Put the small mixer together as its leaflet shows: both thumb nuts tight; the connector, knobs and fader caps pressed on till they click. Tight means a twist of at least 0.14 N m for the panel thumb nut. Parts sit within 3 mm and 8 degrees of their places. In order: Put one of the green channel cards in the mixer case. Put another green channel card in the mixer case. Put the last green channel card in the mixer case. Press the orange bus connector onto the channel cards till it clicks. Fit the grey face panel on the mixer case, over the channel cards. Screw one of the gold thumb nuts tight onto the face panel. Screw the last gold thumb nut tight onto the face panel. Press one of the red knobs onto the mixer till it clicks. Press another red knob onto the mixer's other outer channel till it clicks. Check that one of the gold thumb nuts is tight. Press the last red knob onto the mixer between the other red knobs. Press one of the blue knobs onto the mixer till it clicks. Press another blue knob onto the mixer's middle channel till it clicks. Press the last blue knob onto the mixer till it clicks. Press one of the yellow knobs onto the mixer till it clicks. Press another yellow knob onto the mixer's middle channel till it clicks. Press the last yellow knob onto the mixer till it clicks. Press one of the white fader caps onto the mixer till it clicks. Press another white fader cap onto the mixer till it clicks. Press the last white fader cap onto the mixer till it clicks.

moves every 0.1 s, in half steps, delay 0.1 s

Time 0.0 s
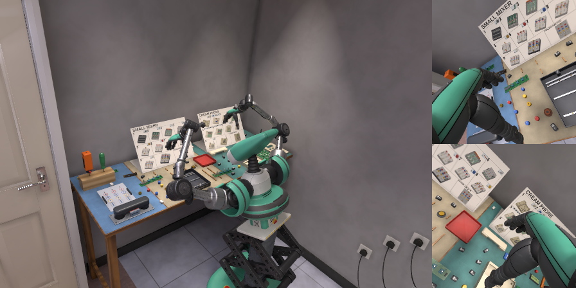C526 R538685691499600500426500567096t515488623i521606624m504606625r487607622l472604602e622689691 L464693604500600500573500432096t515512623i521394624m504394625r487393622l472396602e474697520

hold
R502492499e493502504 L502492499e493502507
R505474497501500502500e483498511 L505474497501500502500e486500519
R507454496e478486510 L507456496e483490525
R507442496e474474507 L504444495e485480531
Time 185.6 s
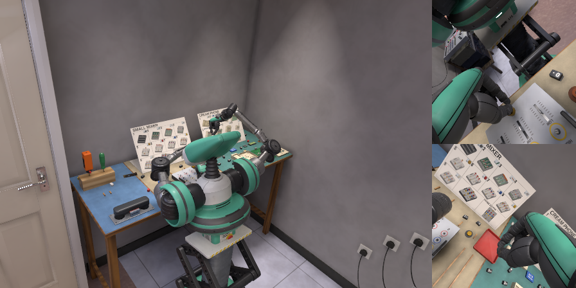C526 R511692667500600500424500565000t515542623i517553625m507544568r490541561l479541555e596693630 L496749617499600500450500586000t515463624i516447626m506457574r490460566l479461560e444702570

Lt500510500i499487499
hold
hold
Rt501503499
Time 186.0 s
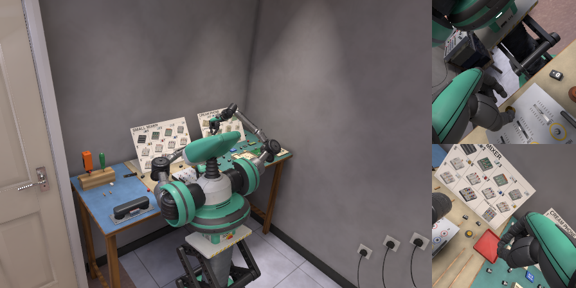C526 R511692667500600500424500565000t514541623i517553625m507544568r490541561l479541555e596693630 L496749617499600500450500586015t515474624i515432626m506457574r490460566l479461560e444702570

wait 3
L505500511
L507500522
L508502519
L504504509
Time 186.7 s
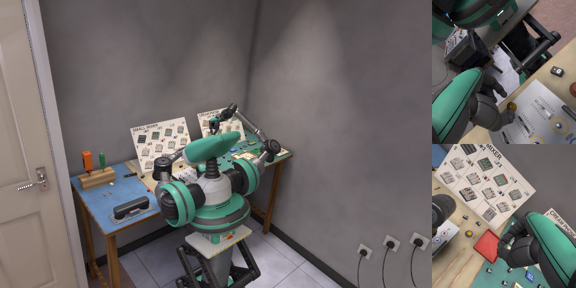C526 R511692667500600500424500565000t515541623i517553625m507544568r490541561l479541555e596693630 L497749619499600500450500586015t515475624i515432626m506457574r490460566l479461560e447702571

L501510502
L499514498
L499516498
L500514500
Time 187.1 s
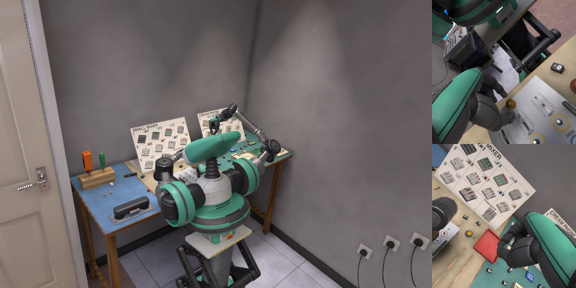C526 R511692667500600500424500565000t515541623i517553625m507544568r490541561l479541555e596693630 L497751620499600500450500587015t515475624i515432626m506457574r490460566l479461560e448703572

hold
L502504499
hold
L499500498
hold
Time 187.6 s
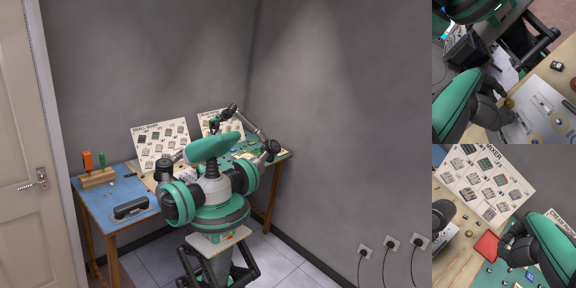C526 R511692667500600500424500565000t515541623i517553625m507544568r490541561l478541555e596693630 L497753620499600500450500586015t515475624i515432626m506457574r490460566l479461560e448704572

Lt500498500i500502500
hold
L500500500500492500500i500501500
L500500500500480500500
L500500500499456498500t501498500e458502487
L498500501501428497500
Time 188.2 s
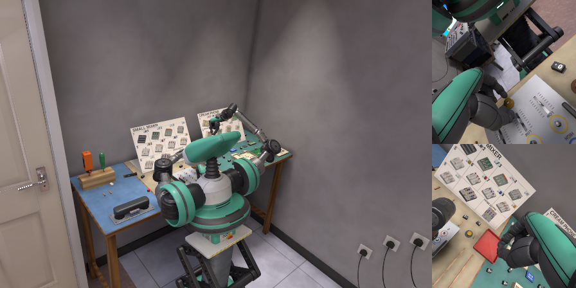C526 R511692667500600500424500565000t515541623i517553625m507544568r490541561l478541555e596693630 L497752620499600500445499583014t515474624i515433626m506457574r490460566l479461560e447704571

L497500499502408499500e406500458
L497500499501400497500
L497498499499412498500e423490455
L498498497499436498500t506501501
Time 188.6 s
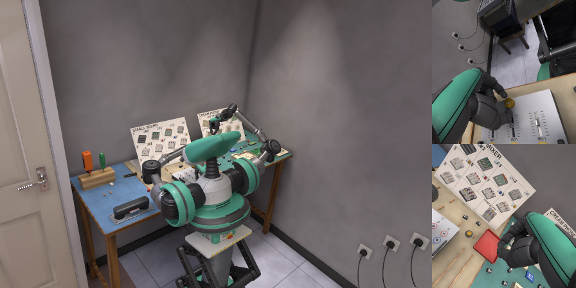C526 R511692667500600500424500565000t515541623i517553625m507544568r490541561l479541555e596693630 L497753620499600501409499541011t510471624i515433626m506457574r490460566l479461560e431704564

L498498497499462498500t508502501
hold
hold
Lt499501500
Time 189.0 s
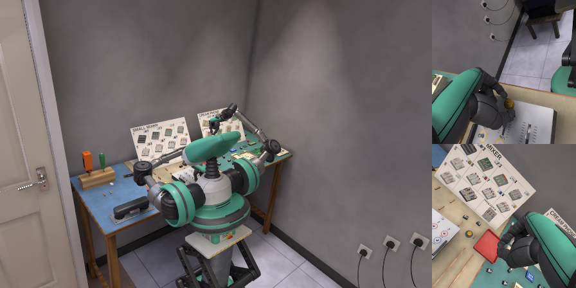C526 R511692667500600500424500565000t515541623i517553625m507544568r490541561l479541555e596693630 L497752620500600499401500510012t517473625i515433626m506457574r490460566l479461560e424703559

Lt498501500
Lt498496500i500504500
Lt498494500i500506500
Li500506500
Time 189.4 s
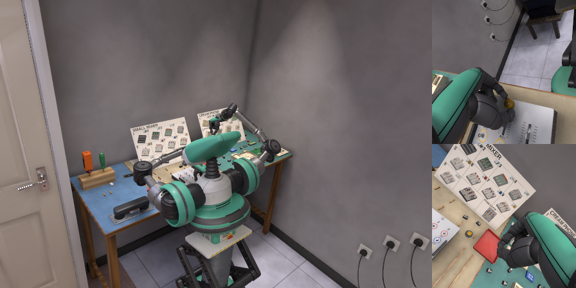C526 R511692667500600500424500565000t515541623i517553625m507544568r490541561l479541555e596693630 L497752620500600500401500510011t516472625i515435626m506457574r490460566l479461560e424703559

Rt500504499 Lt499494500i500506500
Lt500499500i501507500
Lt500493498i501507498m500500499r500500499l500500499
Lt501486495i502513495m500500497r500500497l501500497
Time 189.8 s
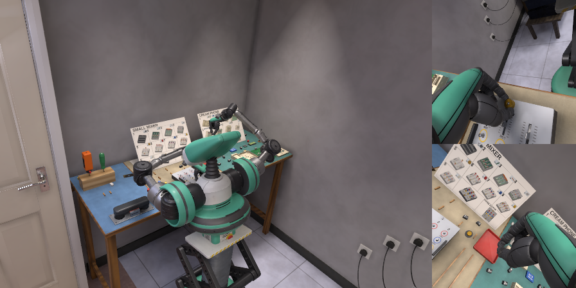C526 R511692667500600500424500565000t514542623i517553625m507544568r490541561l479541555e596693630 L497752620500600500401500510006t515469625i515440627m506457574r490460566l479461560e424703559

Lt501480493i503517493
Lt501484495i502514495m500500497r500500497l501499497
L502500499500512500500t501490497i502509497m500500497r500500497l501500497
L502500499501528502500t500492498i501507498m500500497l500500498
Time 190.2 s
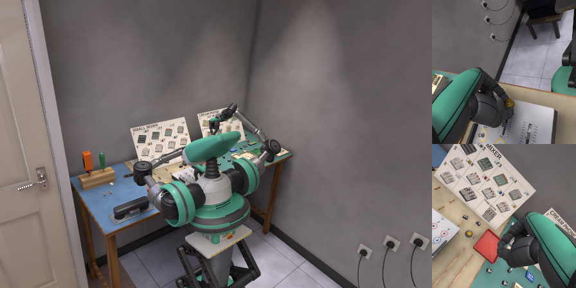C526 R511692667500600500424500565000t514542623i517553625m507544568r490541561l478541555e596693630 L497752620500600500401500511004t515468625i516440626m507456571r491460563l479460556e424703559

L502502499501556502500m500500497r500500497l500500498e543506529
L502502499500578500500t500490497i501509497m500500497l500500498
L502502499500592500500i502510497m500500497r499500497l500499498
Rt501503499 L501500497500592500500t498488496i502512495m500500497r499499498l500499498e588498541
